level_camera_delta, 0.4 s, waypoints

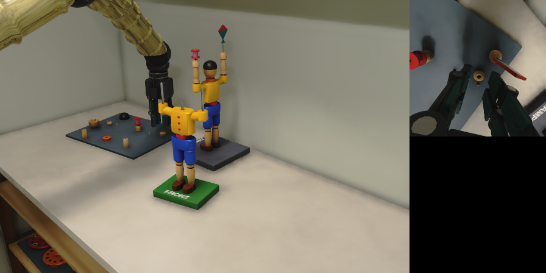R -163 534 1400, -1 100 -1, 93 0 -37, 29. Base. Camera 598, -1 39 92, 100 3 0

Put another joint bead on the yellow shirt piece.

R502535500501500500500 B500500500
